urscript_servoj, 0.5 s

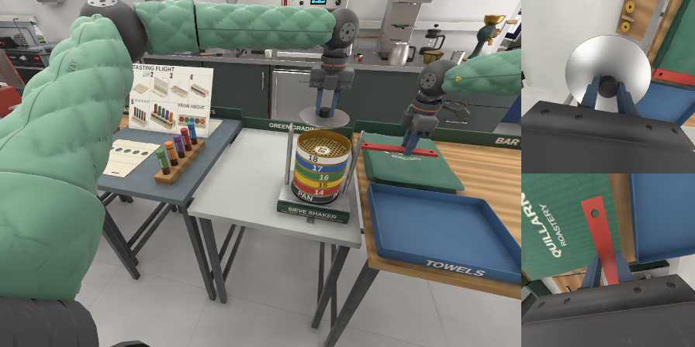R joints 117 28 -124 87 -65 72 128, 880 -132 177, 0 0 -100, -99 -17 0, 25. L joints 113 35 -104 94 107 -88 -115, 823 126 278, 1 1 -100, 15 -99 -1, 31. Torso joints 540. Camera 144 35 552, 72 32 -61, 41 -91 0
servoj([2.0344, 0.4850, -2.1614, 1.5178, -1.1345, 1.2510, 2.2416]) # right
rq_move(196) # right
servoj([1.9680, 0.6069, -1.8184, 1.6397, 1.8725, -1.5312, -2.0059]) # left
rq_move(184) # left
set_torso([0.540])

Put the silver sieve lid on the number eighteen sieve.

servoj([2.0329, 0.4843, -2.1611, 1.5155, -1.1340, 1.2508, 2.2402]) # right
rq_move(254) # right
servoj([1.9805, 0.6524, -1.8085, 1.8549, 1.8784, -1.4979, -1.8127]) # left
rq_move(255) # left
